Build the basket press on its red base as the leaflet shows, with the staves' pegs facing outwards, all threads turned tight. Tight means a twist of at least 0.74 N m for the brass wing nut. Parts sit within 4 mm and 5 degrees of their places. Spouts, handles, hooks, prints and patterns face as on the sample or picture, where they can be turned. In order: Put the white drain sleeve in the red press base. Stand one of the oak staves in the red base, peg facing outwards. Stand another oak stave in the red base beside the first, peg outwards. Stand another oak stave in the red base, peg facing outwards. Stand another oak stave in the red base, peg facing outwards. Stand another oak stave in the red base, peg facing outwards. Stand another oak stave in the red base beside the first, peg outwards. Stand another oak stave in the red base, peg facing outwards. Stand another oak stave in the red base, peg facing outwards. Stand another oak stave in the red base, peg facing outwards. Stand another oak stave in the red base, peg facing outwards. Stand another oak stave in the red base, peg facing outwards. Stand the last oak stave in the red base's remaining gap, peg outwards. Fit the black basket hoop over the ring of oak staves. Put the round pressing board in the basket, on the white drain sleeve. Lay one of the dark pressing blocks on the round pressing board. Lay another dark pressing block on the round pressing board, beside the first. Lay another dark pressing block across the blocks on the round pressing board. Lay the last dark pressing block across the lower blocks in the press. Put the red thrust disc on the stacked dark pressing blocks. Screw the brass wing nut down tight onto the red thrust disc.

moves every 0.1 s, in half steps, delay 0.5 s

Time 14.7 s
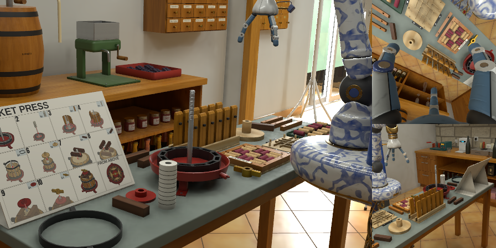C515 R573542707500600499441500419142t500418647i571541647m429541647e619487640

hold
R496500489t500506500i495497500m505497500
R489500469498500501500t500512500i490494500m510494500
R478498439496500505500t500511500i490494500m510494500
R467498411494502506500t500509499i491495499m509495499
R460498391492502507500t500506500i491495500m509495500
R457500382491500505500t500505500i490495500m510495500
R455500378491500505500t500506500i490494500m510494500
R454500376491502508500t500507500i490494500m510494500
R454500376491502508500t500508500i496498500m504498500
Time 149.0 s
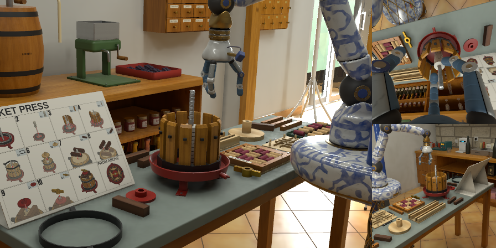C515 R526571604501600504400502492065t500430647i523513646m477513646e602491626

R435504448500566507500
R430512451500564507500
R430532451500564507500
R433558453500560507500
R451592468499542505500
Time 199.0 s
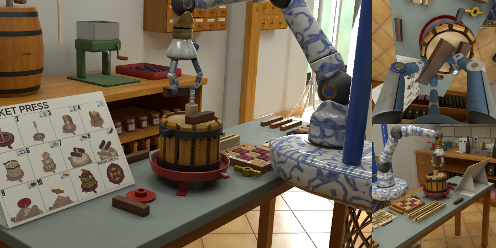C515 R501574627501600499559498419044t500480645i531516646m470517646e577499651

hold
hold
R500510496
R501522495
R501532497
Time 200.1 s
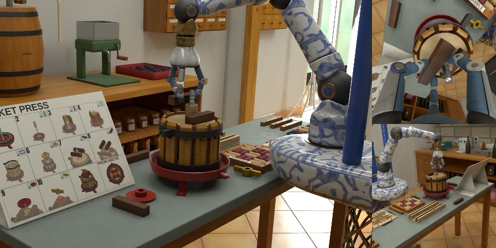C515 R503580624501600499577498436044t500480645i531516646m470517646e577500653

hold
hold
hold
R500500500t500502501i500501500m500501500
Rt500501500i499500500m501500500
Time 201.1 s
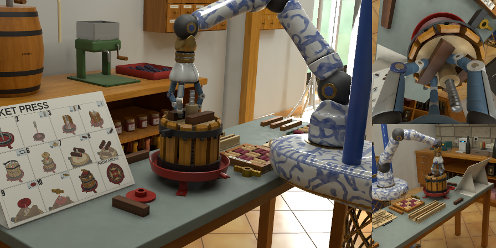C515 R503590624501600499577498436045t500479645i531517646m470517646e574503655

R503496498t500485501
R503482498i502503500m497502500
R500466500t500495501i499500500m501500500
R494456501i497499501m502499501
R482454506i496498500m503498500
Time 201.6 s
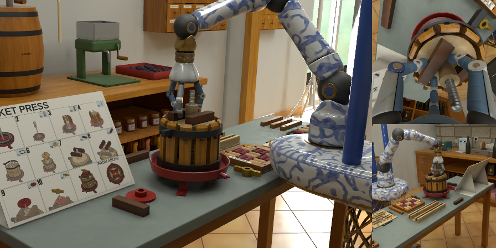C515 R503590624501600499577498436051t500476645i534518646m467519646e574503655

R454466516i497499500m502499500
R422484530
R403506541
R403524548503500501500
R417550556
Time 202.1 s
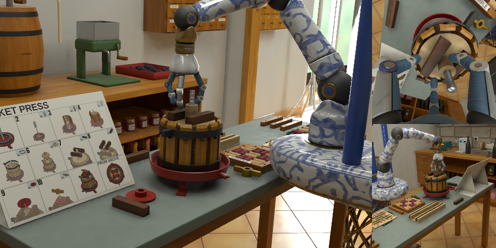C515 R503584623501600499576499436065t500462646i537521646m464521646e576501654

R433574560
R450590564
R463596563502502503500
R471598561
R473600560
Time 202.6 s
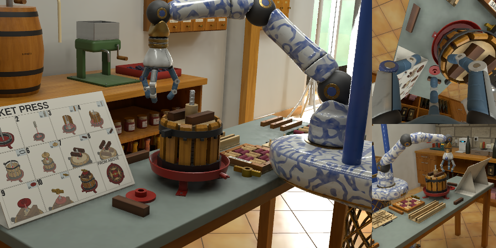C515 R481583633502600500577498436062t500462646i534520646m466520646e560514653

R475596556
R479584547
R487564533
R491542517
R495520508
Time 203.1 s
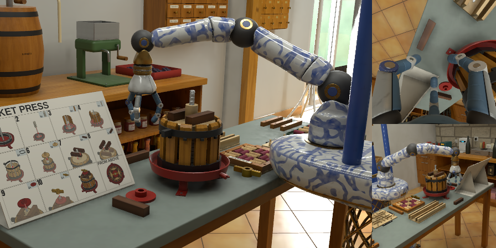C515 R469608650502600500576499435062t500462646i534520646m466520646e549531657

hold
hold
hold
R502518499e501512509
R502538499
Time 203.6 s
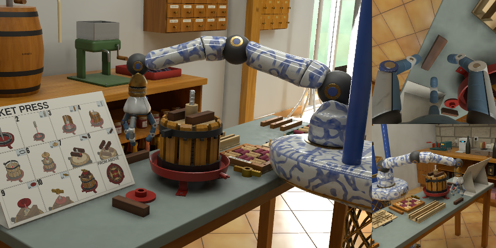C515 R465625659501600500576499435062t500462646i534520646m466520646e544545659

R502544499498500501500
R502540499
R500534500
R500530500
R500518500
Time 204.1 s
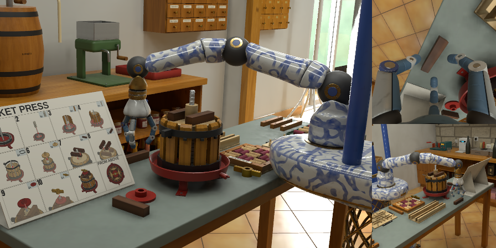C515 R465627659501600501576500435062t500462646i534520646m466520646e544547660

hold
hold
hold
Rt500517501i497498500m503498500
hold
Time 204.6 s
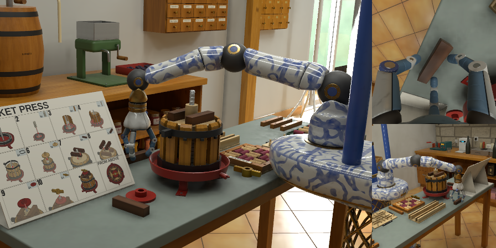C515 R465638659500600500576499435062t500462646i534520646m466520646e543552661

Rt500518499
Rt500509499
Rt500507499
Rt500509498i499498500m501498500
Rt500511497m502497501
Rt500512495i499495500m503495500
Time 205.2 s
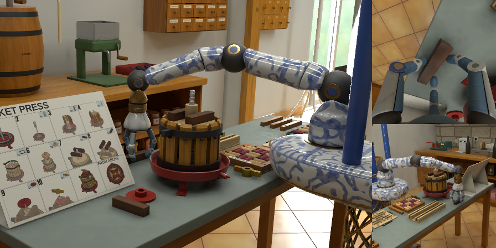C515 R465638659500600500576500435049t500476648i532518646m468518646e543552661

Rt500512495i499493500m503493500
Rt500511494i499491500m504491499
Rt500511493i498488499m504489497
hold
hold
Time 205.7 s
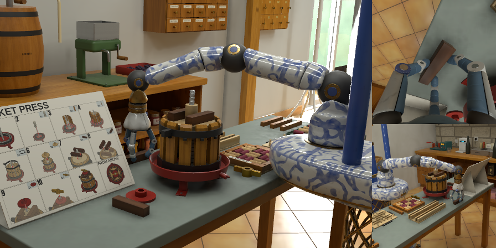C515 R465638659500600500576500435045t500483648i531520647m468520647e543552661

hold
hold
R500502500
hold
hold
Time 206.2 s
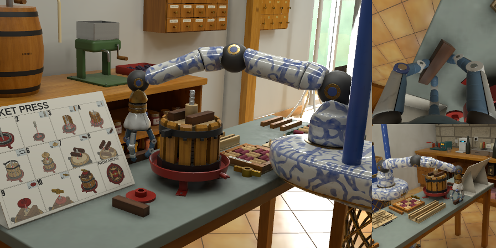C515 R466638659500600500576500435044t500482646i531518647m469519647e543552661

R500480500
R500456500
R500422500
R500394500
R503378501499500498500
R507372500499504498500
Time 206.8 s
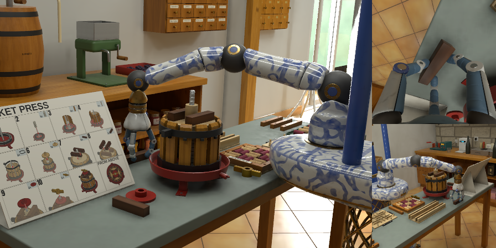C515 R466638659501600500576499435044t500481646i531518647m469518646e543552661

R520374495499516498500
R539380491500530500500
R559396486500546500500
R573410482499558498500e567412512
R578428479498562497500
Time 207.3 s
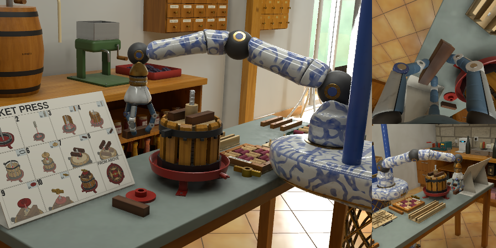C515 R466613659500600500576499435044t500481646i532518647m469518646e546542660

R581442476498564497500
R579452469499566498500
R577460462499566498500
R572470453498566497500
R569478443498566497500
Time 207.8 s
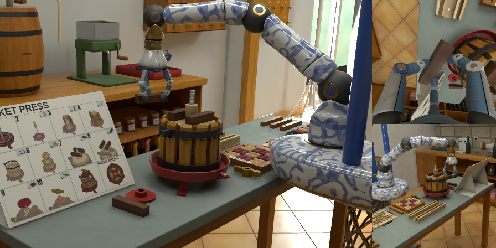C515 R479584656500600500546500411044t500481646i532517647m469518646e559520660

R566488431499564498500
R562496424499564498500
R553504429499558498500
R543510442497546499500
R529516462496530498500
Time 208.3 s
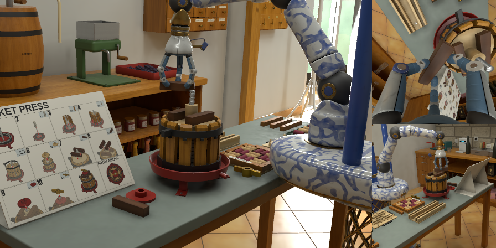C515 R500572645501600499486500401044t500481646i532517647m469518646e578500654

R515518482499514498500
R503512494499506498500
R501504497
hold
hold
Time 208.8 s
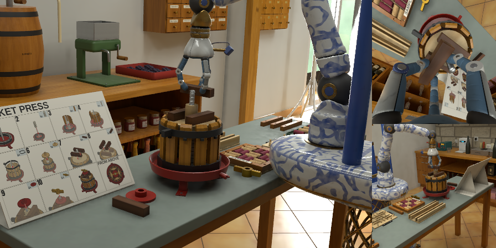C515 R514573628500600499439500421044t500481646i532517647m469518646e592490641

R500510496501500502500
R499522494
R498528497
R499528498
R499526498
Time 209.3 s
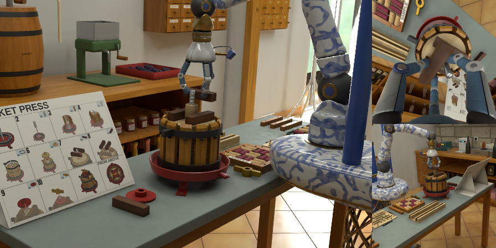C515 R515575626502600499435500424044t500481646i532517647m469518646e592490640

R500520500
R500510500
hold
R502500499
hold
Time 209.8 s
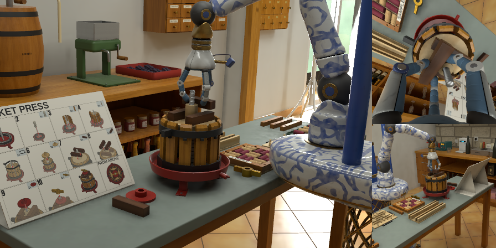C515 R515581625501600499435500424044t500481646i532517647m469518646e590490641

Rt500501500i499500499m500499500
R500502500i500500499m500499500
Rt500500499i501500500m499500500
R500500500t500500499m499500500
Rt500499500i502500501m498501500
Rt500498500i503501500m497501500
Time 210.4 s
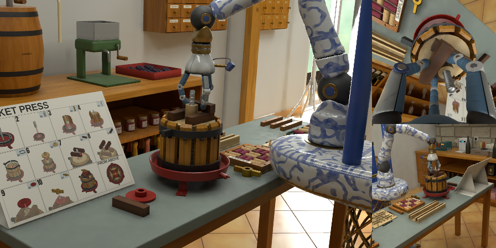C515 R515583625501600499435500424044t500481646i532518647m469518646e589491641

Rt500493500i505502500m494503500
R499498498t500482500i508504499m491504500
R498496497t500484500i504503499m494503500
R499482498t500490500i501501499m498501500
R500462500i497499500m501499500
R500438500i496498500m503498500
R500426500502502499500i496498500m504498500
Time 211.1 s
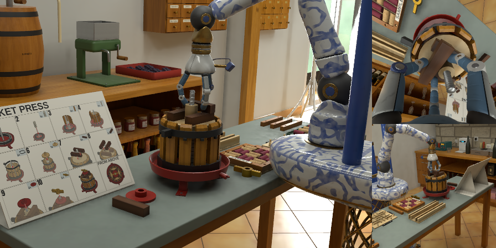C515 R515584625501600499435500424053t500476647i535520647m466521647e589491641

R500434500m504497500
R502452503500500500500m503498500
R502476503
hold
hold
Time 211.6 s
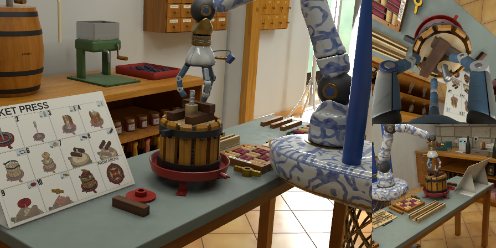C515 R515578625501600499435500424068t500461647i537521647m461523647e591490639

hold
hold
B499501500
B498504500
B496509500
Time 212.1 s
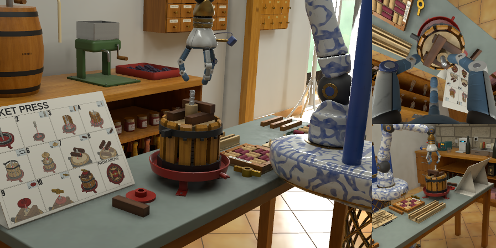C515 R515565625501600499435500424063t500461647i534520647m465520647e594489638

B494514500
B492519500
B490523500
B489526500
B487529500
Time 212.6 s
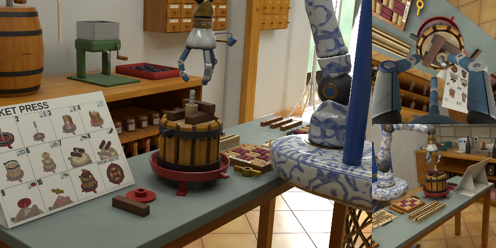C515 R515565625501600499435500424063t500461647i534520647m466520647e594489637

B486532500
B484536500
B484538500
B483539500
B483539500
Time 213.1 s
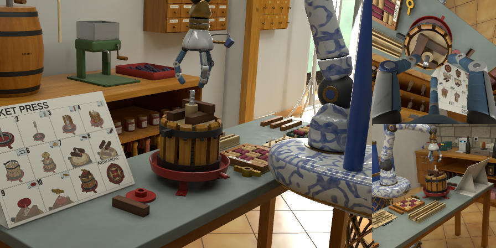C515 R512565611501600499435500424063t500461647i534520647m466520647e591489625

B482540500
B482540500
B483539500
B484538500
B484536500
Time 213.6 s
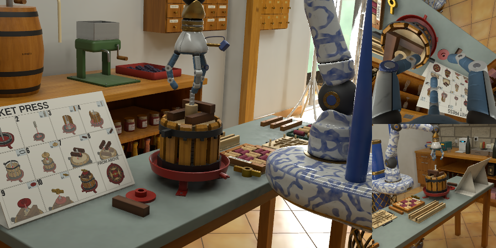C515 R507565592501600499435500424063t500461647i534520647m466520647e586489605

B485533500
B487530500
B488527500
B490523500
B492519500
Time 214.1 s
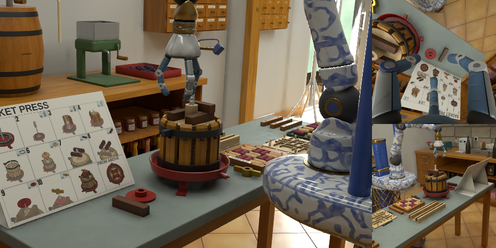C515 R501565567501600499435500424063t500461647i534520647m466520647e581489582

B494515500
B495510500
B497505500
hold
hold
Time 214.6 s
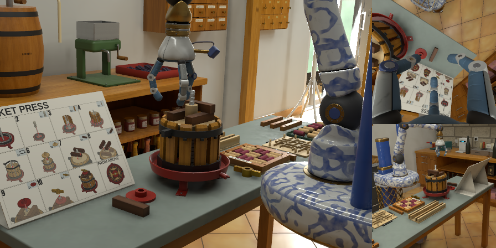C515 R498565551501600500435500424063t500461647i534520647m466520647e577489565

hold
hold
R497508502500512500500
R493518504500528500500
R487528505500544500500
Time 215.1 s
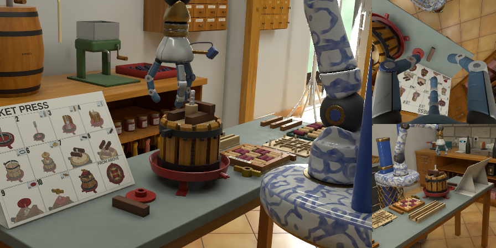C515 R497565547501600499435500424063t500461647i534520647m466520647e576489560

R483536507500554500500
R482542508500560500500
R482542508500564500500
R482540508500564500500
R482540508501562502500
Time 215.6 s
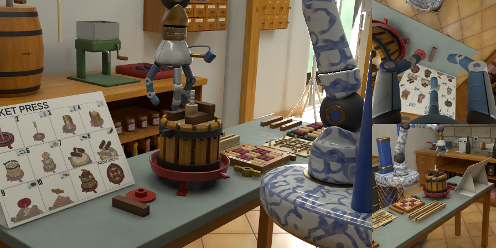C515 R496568548501600500425500434063t500461647i534520647m466520647e575489560

R482542508499564503500
R482540508498564501500
R482540508500562500500
R482542508500562500500
R482542508501562502500
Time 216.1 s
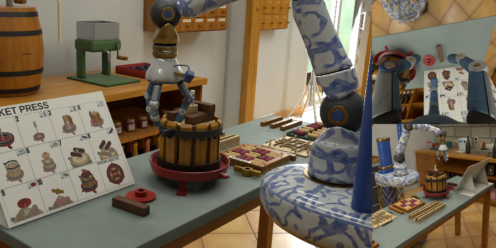C515 R491578550502600500402502481063t500461647i534520647m466520647e568492562

R483540510501562502500
R482540508500564500500
R482540508500564500500
R482542508500562500500
R483542507501562502500
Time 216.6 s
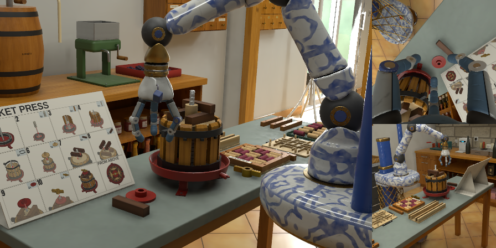C515 R486591552502600499411502545063t500461647i534520647m466520647e560496562

R483542507501564502500
R482540508501564502500
R482540508501562502500
R482542508500562500500
R482542508498564501500
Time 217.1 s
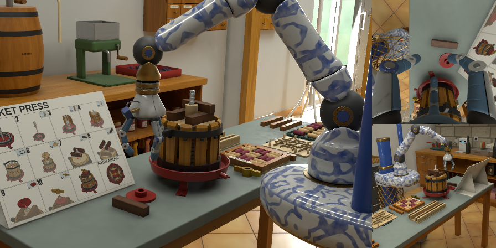C515 R481602555502600500452501588063t500461647i534520647m466520647e552500560

R483542510501562502500
R484542509501560502500e474526495
R483542507501556502500
R490536506500538500500
R495526503500522500500
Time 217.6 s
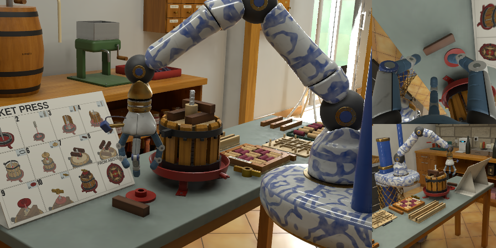C515 R476614557502600500511500599063t500461647i534520647m466520647e544506558

R498514501
hold
hold
R500518500
R500536500501500502500
